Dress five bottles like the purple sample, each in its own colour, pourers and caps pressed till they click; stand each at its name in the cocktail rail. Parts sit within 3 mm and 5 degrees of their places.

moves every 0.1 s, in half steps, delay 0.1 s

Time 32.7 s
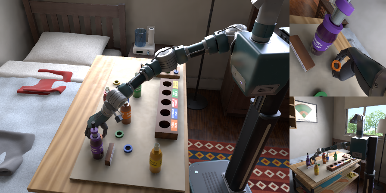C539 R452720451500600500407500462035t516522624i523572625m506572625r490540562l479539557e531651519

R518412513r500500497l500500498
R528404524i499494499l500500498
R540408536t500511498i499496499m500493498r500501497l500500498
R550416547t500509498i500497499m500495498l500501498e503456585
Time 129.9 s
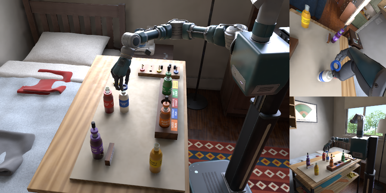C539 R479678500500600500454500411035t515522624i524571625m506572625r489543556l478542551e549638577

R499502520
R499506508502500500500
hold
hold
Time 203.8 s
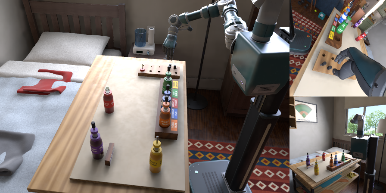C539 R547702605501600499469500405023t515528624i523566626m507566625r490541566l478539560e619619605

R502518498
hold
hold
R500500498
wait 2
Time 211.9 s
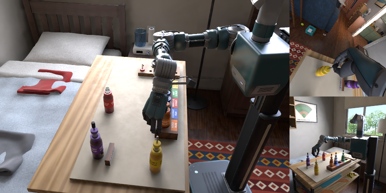C539 R519663411501600500470501405006t515536624i524557625m506557625r490543556l478542551e527630516

hold
hold
R502508498
R502516498
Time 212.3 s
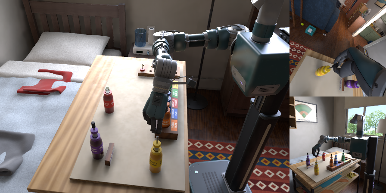C539 R520664412501600500470500405006t515535624i524557626m506557625r490543556l478542551e527630516

R502524498
R504526499
R504526499
R502526500
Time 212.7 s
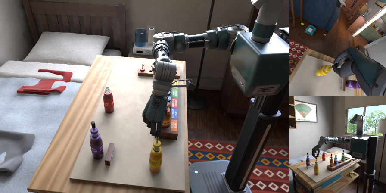C539 R520668412501600500470501405006t515535624i524557626m506556625r490543556l478542551e527633517

R502526500
R502526500
R504520499
R502512500
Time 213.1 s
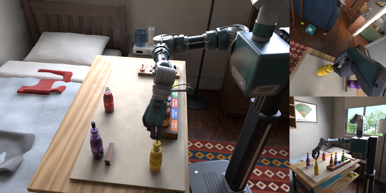C539 R520673412501600500470501405006t515535624i524557626m506557625r490543556l478542551e527636517

R502506500
hold
hold
R502494498t501505499i499496499m500499500
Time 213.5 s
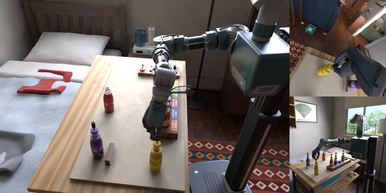C539 R520674412501600500470500405006t515535624i524557625m506556625r490543556l478542551e527636517

R502486498t500501500i500499500m500499500
R502478500t500499500i500501500m500501500
R502478500t500499500i500502500m500502500
R502484500t500498500i500502500m500503500
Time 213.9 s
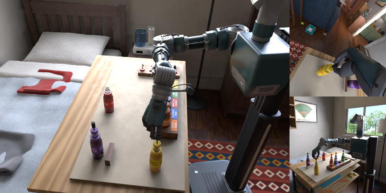C539 R519670412501600500470500405009t515534624i524558626m506557625r490543556l478542551e527634517

Rt500497500i500503500m500503500
hold
Rt500504500i500495499m500497500r500497510l501497508
Rt500506500m500495500
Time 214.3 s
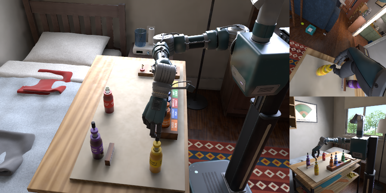C539 R519669412501600500470501405015t515531624i524561626m506560625r490543556l478542551e527634517

Ri500494500
Rt500505500i500495500m500495500
Rt500505500i500495500m501495500
Rm500495500
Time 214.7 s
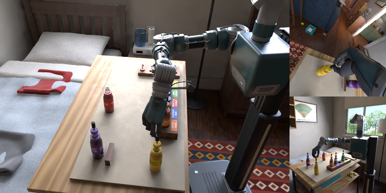C539 R519669412501600500470501405001t515538624i524554626m506554625r490540566l479539559e527634517

Ri500499500m500499500
R502510500t501506498i499496499m500497499
R502520500t501512496i498494498m500495497r500500497l500501498
R504530499t502517493i497491496m499492495l501500497e500504502
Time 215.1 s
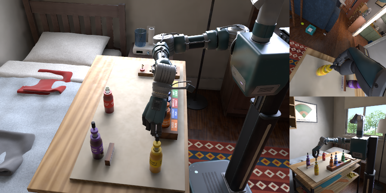C539 R519670412501600500470500405000t515542624i524551625m506551625r490540566l479539559e527635517

R504538501t501508497i499496498m500497499r500500497l501501497
R505544503t502513495i498494498m500496499r500500497l501501497
R502552502t502516494i498492497m500494498
R502552502r500500497l500500498
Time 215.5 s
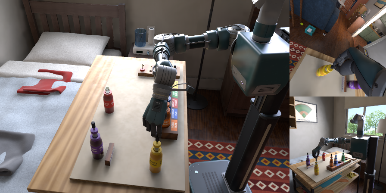C539 R520671412500600498470498405000t515542624i523550625m506549623r490540561l479540555e527635517

Rr500501497l500500498
R502552502l500500498
hold
R503550504t503519492i497491496m499494497r500501498l500501498
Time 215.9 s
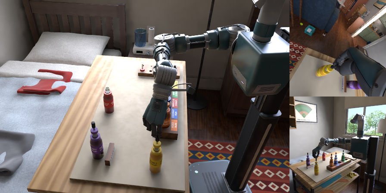C539 R520671412500600498470498405000t515542624i523549625m507549623r490541558l479540553e527635517

R502538502t503523490i497489495m499492496
R500524502t503523489m499491496
R500512500t503523489r500501499l500501499
R502500500m497492496
R504494499t501513494i498497498m498498498r500500501l500500501
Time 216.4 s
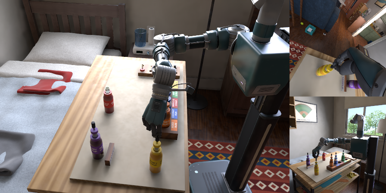C539 R519671412501600500470501405000t516543623i525549625m508549623r490542556l478542551e527634517

R504492501t500492500i500512501m499513502r500499503l501498506
R504492501t500477501i501521501m501523502r500498508l501498505
R504496499t499476502i500522501m500523502r500499505l501498506
R504498497i499515500l500499504
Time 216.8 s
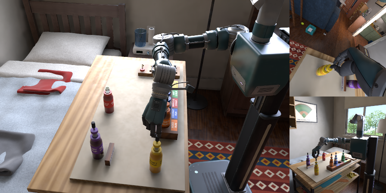C539 R519669412501600500470500405018t516531624i525563626m507565625r490540562l479540556e527634517

Rt500493500r500500502
R504510499
R504522499r500500502
R504534499r500500502
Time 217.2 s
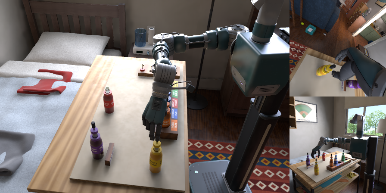C539 R520670412501600500470500405039t515520624i524574626m506575625r490540564l478539559e527634517

R502540498
R502544498
R502546498
R502550500
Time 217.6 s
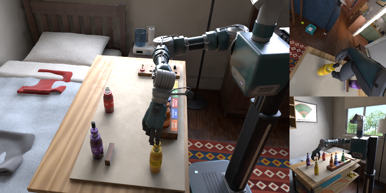C539 R520678412501600500470501405040t515520624i524574626m506575625r490540566l478539559e528639517

R502552500e504518499
R504544499e502510502
R504532499e502508500
R504518499
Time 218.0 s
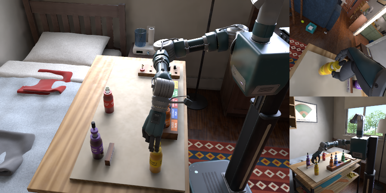C539 R520687412501600500470501405040t515520624i524574626m506575625r490540566l478539559e529643518

R502510498t500502500i500496500m500497500
Rt500508500i500491500m500491500
R502504498t500512500i500488500m500488500
R502504500t500511500i500494500m500492500
